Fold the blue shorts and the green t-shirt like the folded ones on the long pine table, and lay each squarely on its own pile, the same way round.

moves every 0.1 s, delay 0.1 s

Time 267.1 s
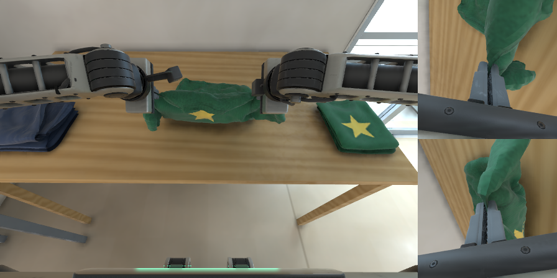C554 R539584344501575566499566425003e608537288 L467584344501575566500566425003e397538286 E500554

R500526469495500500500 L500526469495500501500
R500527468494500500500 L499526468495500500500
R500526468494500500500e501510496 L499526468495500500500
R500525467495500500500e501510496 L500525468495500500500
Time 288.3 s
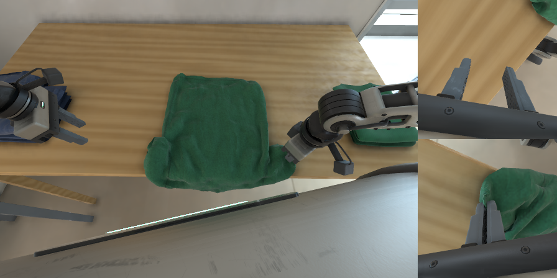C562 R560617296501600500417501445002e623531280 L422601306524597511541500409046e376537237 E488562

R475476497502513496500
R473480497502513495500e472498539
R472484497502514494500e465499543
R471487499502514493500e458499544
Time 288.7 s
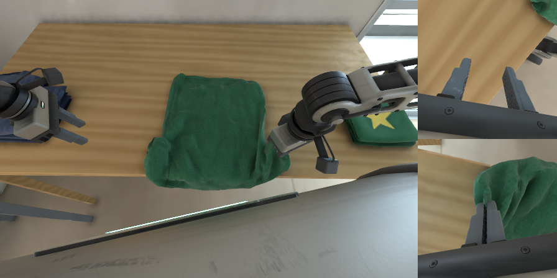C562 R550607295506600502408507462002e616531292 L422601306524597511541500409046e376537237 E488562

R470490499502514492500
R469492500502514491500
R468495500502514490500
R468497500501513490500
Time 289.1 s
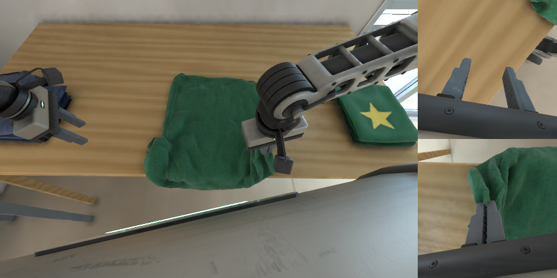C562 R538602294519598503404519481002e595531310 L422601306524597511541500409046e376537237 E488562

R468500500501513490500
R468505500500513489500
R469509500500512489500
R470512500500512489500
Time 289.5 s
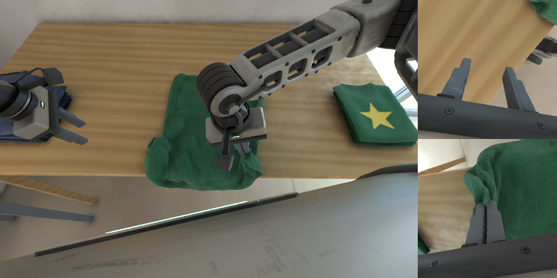C562 R524602294534594499406534500002e572535318 L422601306523597511541500409046e376537237 E488562

R471514500499511490500e452504501
R472517500499511491500e455499499
R473519501499510492500
R476522501498509492500
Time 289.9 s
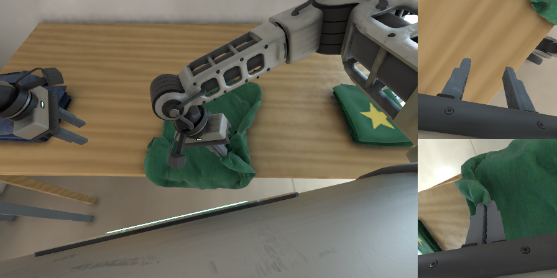C562 R511608294548587491414549515002e551537319 L422601306524597511541500409046e376537237 E488562

R480524501498509492500
R484526501498508493500
R487525500499505494500
R493516500499502497500
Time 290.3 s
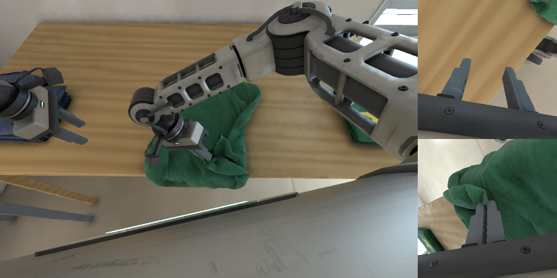C562 R503618295556581482423559524002e537546315 L422601306524597511541500409046e376537237 E488562

R498506500500501499500
hold
hold
hold
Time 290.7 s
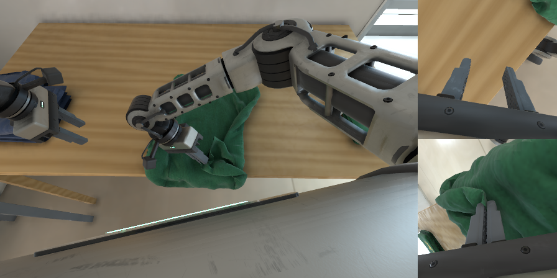C562 R501622294559578480426562526002e534549313 L422601306524597511541500409046e376537237 E488562

hold
R494502499
R488503497
R490502497
hold
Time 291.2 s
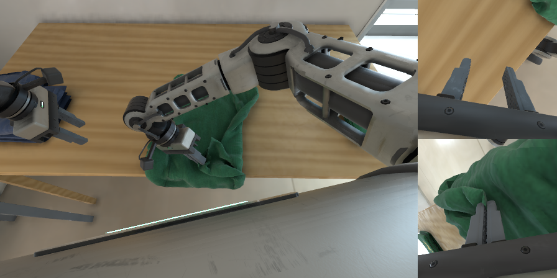C562 R498623294558579480426562526002e532549312 L422601306524597511541500409046e376537237 E488562

hold
hold
hold
hold
hold
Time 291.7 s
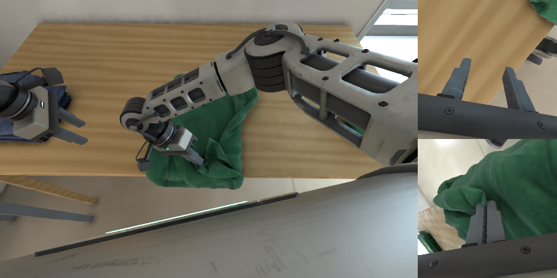C562 R497623294558579480426562526002e531550311 L422601306524597511541500409046e376537237 E488562

R500500500500500500506
R502499499
R503498499500500500509
R503498499
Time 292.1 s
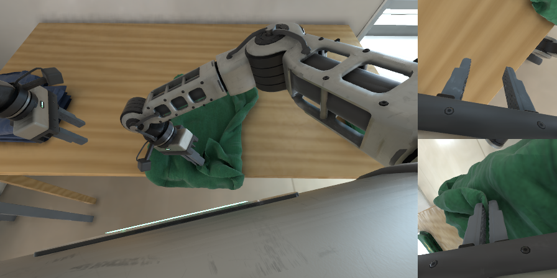C562 R498622293558579480426562526016e531549311 L422601306524597511541500409046e376537237 E488562

R503498499500500500505
R500497500
R495496501500500500503
R484495504
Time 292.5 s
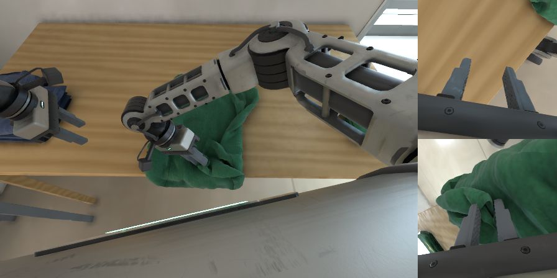C562 R498621293558579480426562526024e532549312 L422601306524597511541500409046e376537237 E488562

R475494507500500501503
R478492508501500504500
R488487509503500507504
R496478510504500511500
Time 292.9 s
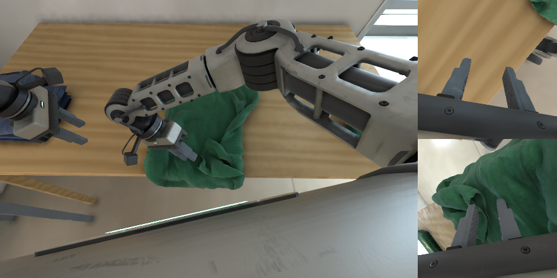C562 R490618296555581481423559526031e527547310 L422601306524597511541500409046e376537237 E488562

R500471511505500514504
R503469512505500515500
R505471513505500515500
R510477514504498513500
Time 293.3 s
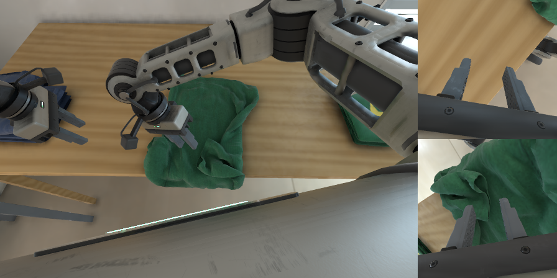C562 R490606301538592487413540530035e537538316 L422601306524597511541500409046e376537237 E488562

R516483516502496510503
R524487519502494509500
R531488521502494508500
R538489522502494508500
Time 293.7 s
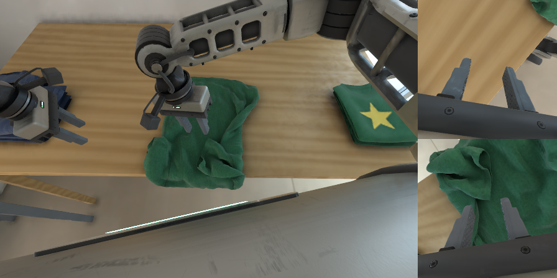C562 R498599308523597493406524525038e553532320 L422601306524597511541500409046e376537237 E488562

R542490524501494508500
R544492526501494509500
R545493526502495509504
R545494527502495508500
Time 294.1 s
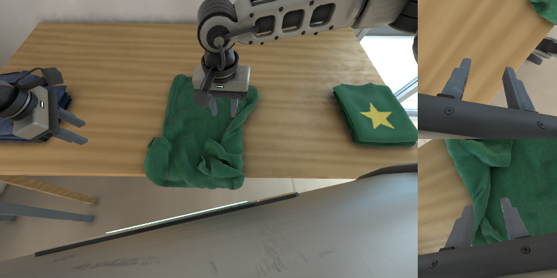C562 R516595319511599497402511517038e578528317 L422601306524597511541500409046e376537237 E488562

R543496527502494507500
R539499528502495506500
R536501528501496504500
R534503530500496502500
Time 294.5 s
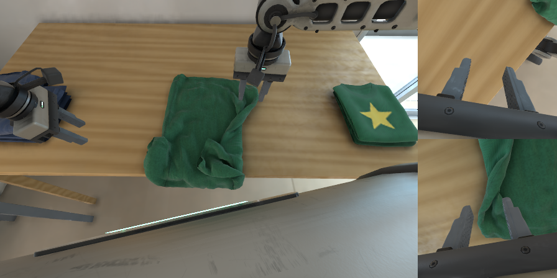C562 R534594330501600500401501510042e599527308 L422601306524597511541500409046e376537237 E488562

R533505531500496500500
R533507532500497499500e509498493
R533508533500497500500
R532508533501497500500
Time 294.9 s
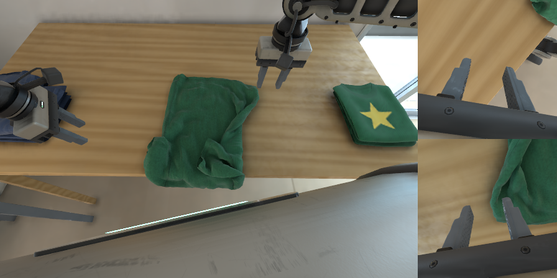C562 R548596344500600500400500505042e606528303 L422601306524597511541500409046e376537237 E488562

R530508530501497500500
R519505519
hold
hold
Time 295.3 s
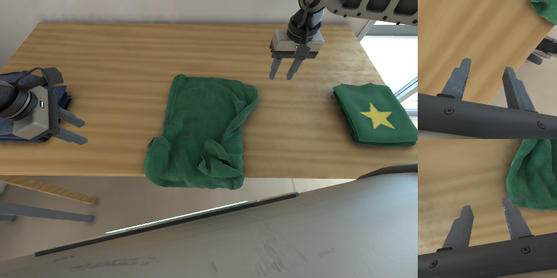C562 R558599354499600500400499502042e606529302 L422601306524597511541500409046e376537237 E488562

R499499500500500499500
hold
R500500500
hold
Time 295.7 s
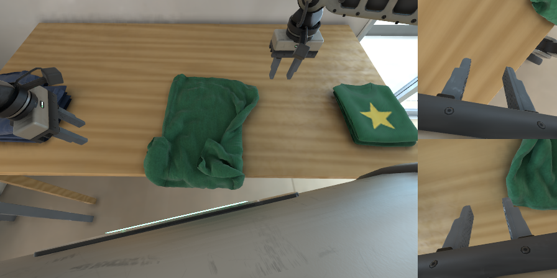C562 R558598354500600500400500502042e606529302 L422601306524597511541500409046e376537237 E488562

R499500500 L499500499 B500500499
R498500501 B500500497
R497500501500499500500 L498500499 B500500495
R497500501 L498500498500499500500 B500500493
R496500501500499500500 L497500497 B500500491
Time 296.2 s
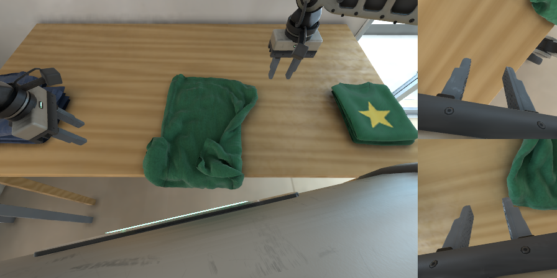C562 R557598354500600500400500501042e605529303 L421601305524597511541500409046e376536236 E488562

R494500502500499500500 L497500496500499500500 B500500489
R492500503500498500500 L496500495500498500500 B500500487
R491500504500498500500 L494500494500498500500 B500500486
R489500504500498500500 L493500493500498500500 B500500484
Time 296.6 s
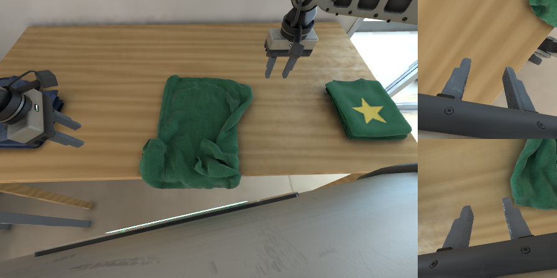C562 R554598355500600500400500499042e603529304 L420601304523597511543500410046e376536233 E488562

R487500504500497500500 L493500492500497500500 B500500482
R486500504500497500500 L492500491500497500500 B500500481
R485500505500497500500 L491500490500497500500 B500500480
R483500505500496500500 L490500489500496500500 B500500478
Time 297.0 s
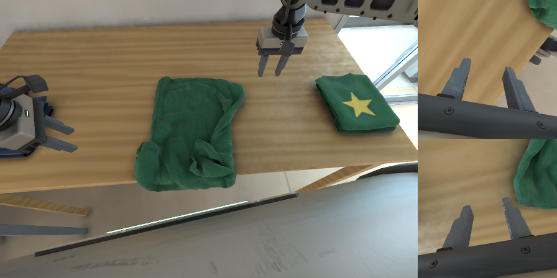C562 R549598357500600500400500495042e599529308 L417601300523597512547500412046e375534228 E488562

R482500505500496500500 L490500488500496500500 B500500477
R481500506500496500500 L490500487500496500500 B500500477
R480500506500496500500 L489500486500496500500 B500500477
R479500505500495500500 L488500485500496500500 B500500476
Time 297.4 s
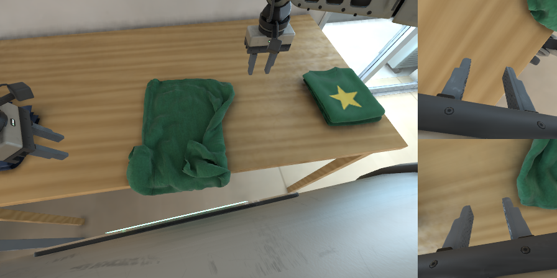C562 R541598359500600500401500489042e593530311 L412601295522597514552500415046e374532222 E488562

R478500505500495501500 L489500485500496500500 B500500475
R478500505501496501500 L490500485499495500500 B500500475
R478500504501496500500 L489500484499495500500 B500500476
R477500504500495500500 L489500483500495500500 B500500476
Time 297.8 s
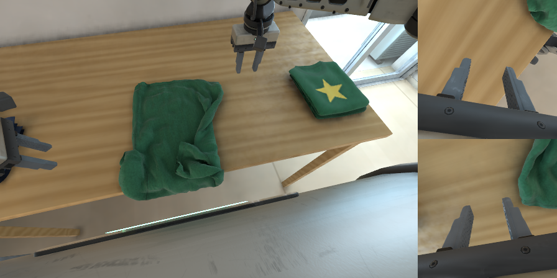C562 R532598361500600500402500483042e586530315 L408601288521597515558500418046e375529214 E488562

R476500504500495500500 L490500483500495500500 B500500476
R477500503500495500500 L490500484500495500500 B500500477
R478500503500495500500 L491500484500496500500 B500500478
R478500502500496500500 L491500484500496500500 B500500479
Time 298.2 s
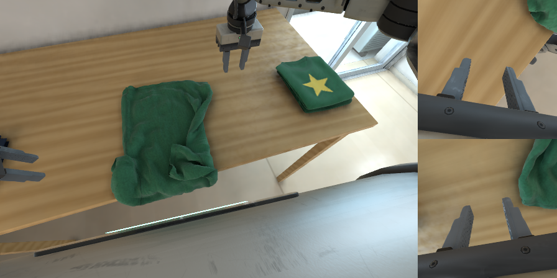C562 R522598363500600500403500475042e577531318 L403601281520597516563500423046e376524206 E488562

R478500502500496500500 L491500484500496500500 B500500480
R480500502500496500500 L492500485500496500500 B500500481
R481500501500496500500 L493500486500496500500 B500500482
R482500500500496500500 L494500486500496500500 B500500484
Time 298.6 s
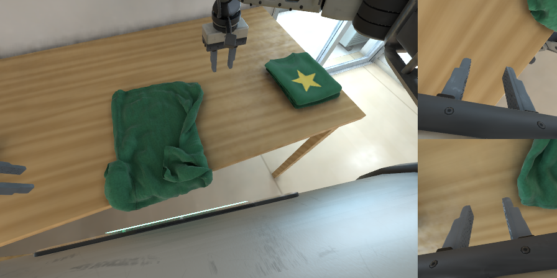C562 R513598364500600500405500469042e569532320 L400601275519597518568500427046e378520199 E488562

R483500500501497500500 L494500487500497500500 B500500486
R484500500501497500500 L494500488500497500500 B500500488
R486500500500497500500 L495500490500497500500 B500500489
R488500500500497500500 L496500490 B500500491
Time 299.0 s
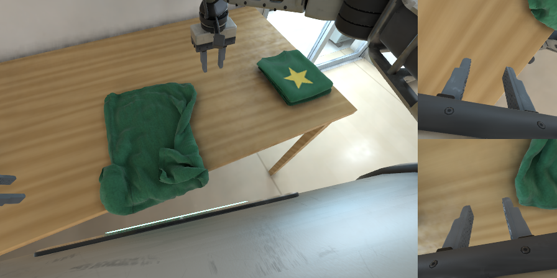C562 R506598364500600500406500465042e563532320 L397601269518597519572500430046e380517194 E488562

R490500500 L497500492500498500500e504499492 B500500493
R491500500500498500500 L498500493500498500500 B500500496
R493500500 L498500495500498500500 B500500498
R494500500500499500500 L498500496
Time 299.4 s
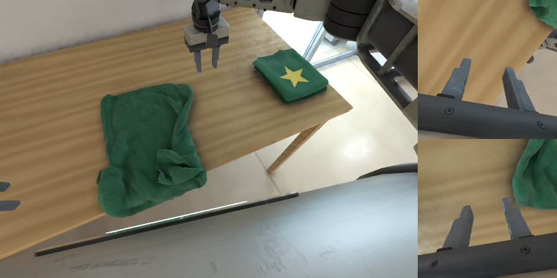C562 R502598364500600500408500462042e558532320 L396601266517597519573500432046e382516191 E488562

R496500500 L499500497
R497500500 L499500498
hold
R499500500 L499500499500499500500
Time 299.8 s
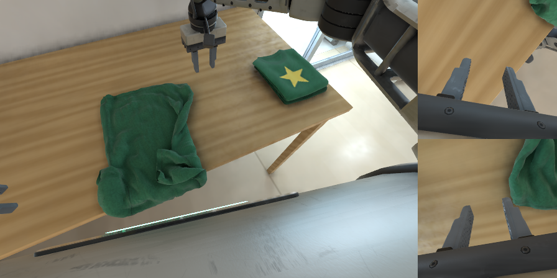C562 R500598364500600500408500461042e557532320 L395601265517597519574500433046e383515190 E488562

hold
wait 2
E507500
E528500
E557500
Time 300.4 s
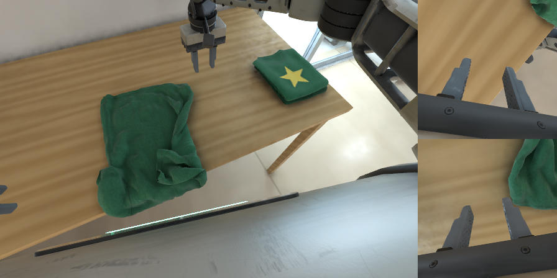C562 R501598364500600500408500462042e557532320 L395601265517597519574500433046e383515190 E488562

E580500
E582500
E562500
hold
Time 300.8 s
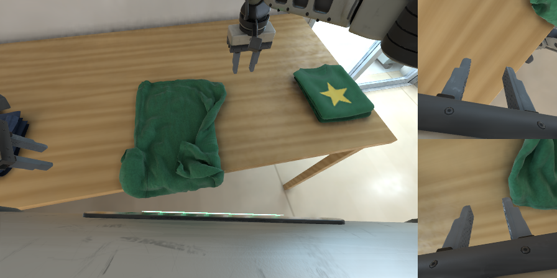C562 R536598360500600500401500488042e579532302 L408601293522597514553500415046e376515225 E504562

hold
hold
hold
hold
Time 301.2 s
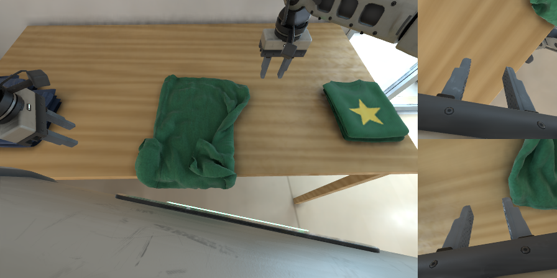C562 R552598355500600500400500500042e587532292 L416601304523597511543500410046e376515240 E511562

hold
L510502500498493502497
L521504499496486504496
L527505499495483505500
L527504499495482504500
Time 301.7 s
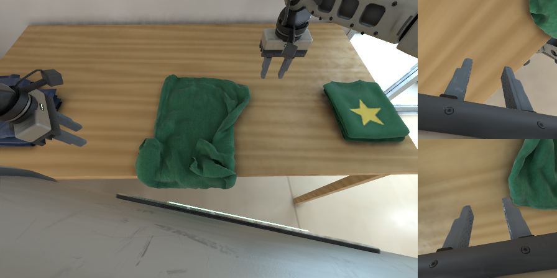C562 R552598355500600500400500500042e587532292 L422602304518598510554499416042e376516244 E511562

L526504499495482504500
L526504499495482504497
L525505499495482505500
L525505499496482505500
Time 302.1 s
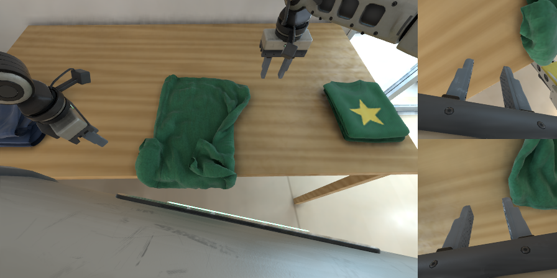C562 R552598355500600500400500500042e587532292 L433604304509599507574497433039e376522255 E511562

L524506499496482505500
L523508498496482504497
L521511499496482503500
L521516499497482502500
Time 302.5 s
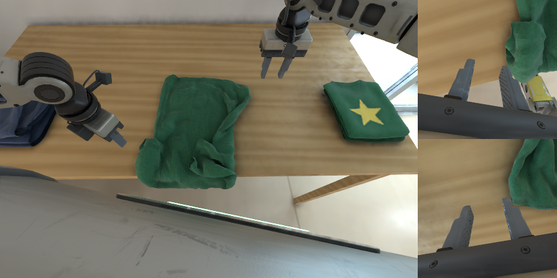C562 R552598355500600500400500500042e587532292 L443607303501600502589500454036e379532270 E511562

L519523499498481501500
L515528499500482500500
L508527500500488499500
L503524500
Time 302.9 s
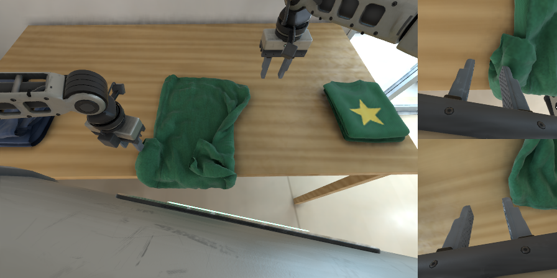C562 R552598355500600500400500500042e587532292 L450617303500600500598500478036e385540279 E511562

L500521500e504506504
L500518500e504505504
L500511500e502503502
hold
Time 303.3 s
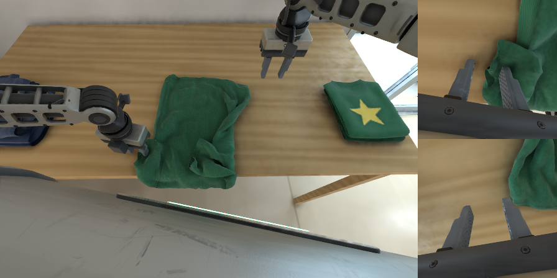C562 R552598355500600500400500500042e587532292 L451625303500600500598499480036e387544281 E511562

hold
L499503500500500501500
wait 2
L499503500500500501491
hold
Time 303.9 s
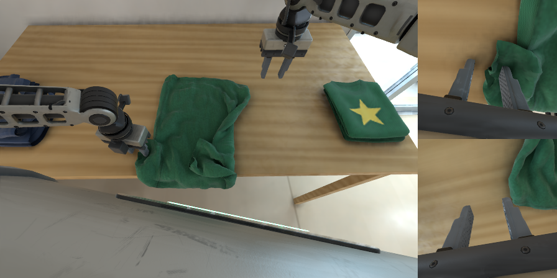C562 R552598355500600500400500500042e587532293 L451625303501600500598499480036e387544281 E511562

L499503500
hold
L499503500500500501491
hold
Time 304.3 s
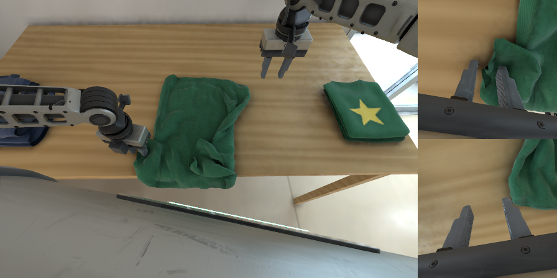C562 R552598355500600500400500500042e586532293 L451625303501600500598499480027e387544281 E511562

L498503500500500501491
hold
L498503500500500501495
hold
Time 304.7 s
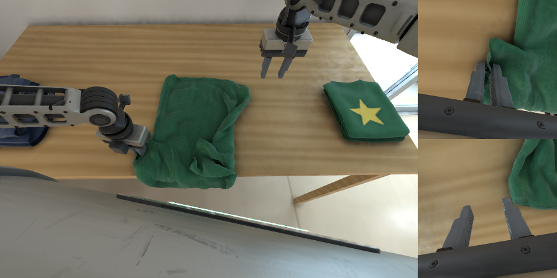C562 R551598355500600500400500500042e586532293 L451625303501600500598499480009e387544281 E511562

hold
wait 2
L498503499499500501490
hold
hold
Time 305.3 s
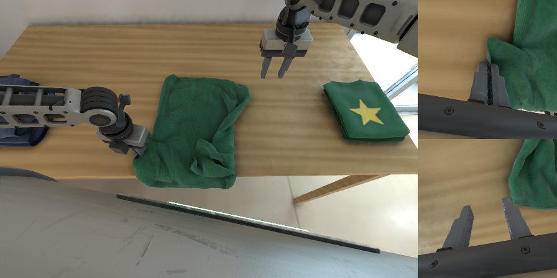C562 R551598355500600500400500500042e586532293 L451625303501600500598499480003e387544281 E511562

L492490497500499501500
L488477494500497501500
L493470493500497502500
L502469492500497503500
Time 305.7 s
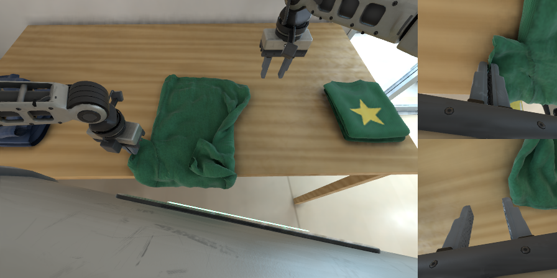C562 R552598355500600500400500500042e587532292 L448619301500600500599500483003e385541279 E511562

L512470494501497504500
L519473494501498505500
L524478495500498506500
L526482496500497507500
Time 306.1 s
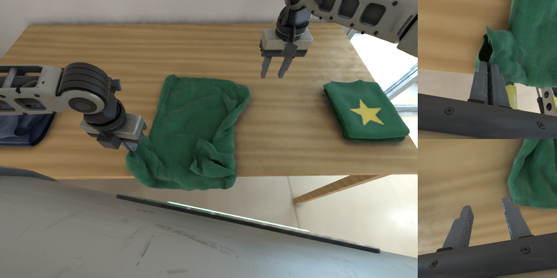C562 R552598355500600500400500500042e587532293 L454606298493600501599507486003e386540282 E511562

L528485497501497508500
L529488497501497509500e545513541
L531490497501497509500e550503542
L532493497500497509500e554496539
